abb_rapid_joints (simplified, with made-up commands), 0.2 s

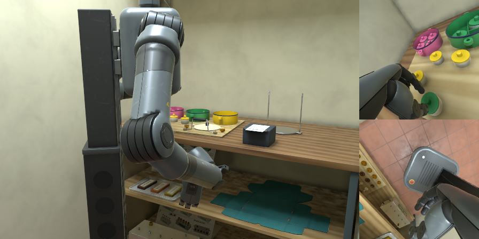R joints -15 45 -51 107 -128 43 -45, 189 -7 752, 14 92 -35, -29 -31 -91, 35, tips 17 21 124, 26 72 125, 6 73 124, -15 73 121. L joints -52 15 29 130 2 -79 76, 130 590 918, 1 -1 -100, 12 -99 1, 10, tips 17 -28 124, 25 -65 125, 6 -44 74, -13 -40 66. Torso joints 746. Base. Camera -8 -1023 1244, 14 97 -21, 99 -15 -1
T_ROB_R: MoveAbsJ [-14.5,45.2,-51.1,106.5,-127.6,42.7,-44.6], v10, fine, tool0;
T_ROB_R: g_MoveTo 34.8;
T_ROB_R: Set_thumb [17.1,21.3,123.6];
T_ROB_R: Set_index [25.8,72.3,124.6];
T_ROB_R: Set_middle [5.6,72.9,124.4];
T_ROB_R: Set_ring [-14.9,73.1,121.2];
T_ROB_L: MoveAbsJ [-51.8,15.4,28.5,129.9,1.9,-78.6,76.5], v10, fine, tool0;
T_ROB_L: g_MoveTo 10.1;
T_ROB_L: Set_thumb [17.0,-28.0,123.8];
T_ROB_L: Set_index [25.1,-65.1,125.3];
T_ROB_L: Set_middle [5.6,-44.0,74.4];
T_ROB_L: Set_ring [-13.1,-39.9,66.2];
Set_torso [746.1];
Set_base [0.0,0.0,0.0];

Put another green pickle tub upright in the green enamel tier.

T_ROB_R: MoveAbsJ [-14.6,45.3,-51.1,106.6,-127.6,42.6,-44.7], v10, fine, tool0;
T_ROB_R: g_MoveTo 34.6;
T_ROB_R: Set_thumb [17.1,21.0,123.6];
T_ROB_R: Set_index [25.8,72.5,124.6];
T_ROB_R: Set_middle [5.6,72.9,124.3];
T_ROB_R: Set_ring [-15.3,73.0,121.2];
T_ROB_L: MoveAbsJ [-51.9,15.0,28.2,129.4,1.7,-77.9,76.5], v40, fine, tool0;
T_ROB_L: g_MoveTo 10.6;
T_ROB_L: Set_thumb [17.0,-28.1,123.8];
T_ROB_L: Set_index [25.2,-65.1,125.3];
T_ROB_L: Set_middle [5.6,-44.1,73.9];
T_ROB_L: Set_ring [-13.3,-39.9,66.3];
